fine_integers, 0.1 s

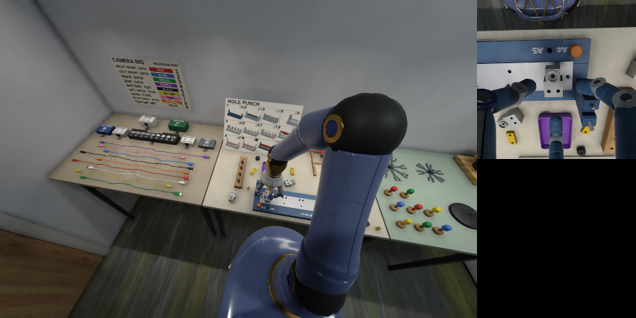R 390 94 103, 0 0 -100, 52 85 0, 57, tips 0 -37 146, 31 18 146, -32 18 146. Base. Camera 14 164 790, 61 11 -79, 18 -98 0
39024,9433,10277,-8468,-30230,54,5692,0,-3667,14624,3143,1803,14639,-3184,1780,14635,0,0,0

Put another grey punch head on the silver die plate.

37909,12794,12856,-12088,-28969,50,5703,0,-3668,14618,3158,1803,14632,-3197,1777,14629,4,23,1
